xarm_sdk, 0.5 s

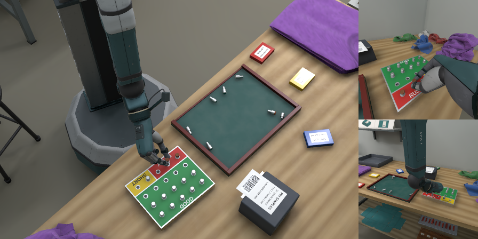R 634 13 53, 38 44 -82, 77 -63 2, 1, tips 14 35 125, 16 57 126, 6 45 63. Camera 1164 -145 1133, -50 19 -84, 38 93 -1
arm.set_servo_cartesian([634.3, 12.5, 52.9, 178.5, -35.3, 51.6])
arm.set_gripper_position(6)
arm.move_thumb(13.9, 35.2, 124.5)
arm.move_index(16.0, 56.9, 126.2)
arm.move_middle(6.5, 45.0, 62.9)

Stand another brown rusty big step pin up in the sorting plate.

arm.set_servo_cartesian([634.3, 11.8, 45.9, 178.5, -35.3, 51.7])
arm.set_gripper_position(1)
arm.move_thumb(14.8, 41.3, 123.5)
arm.move_index(16.9, 49.8, 124.2)
arm.move_middle(6.5, 44.0, 66.0)
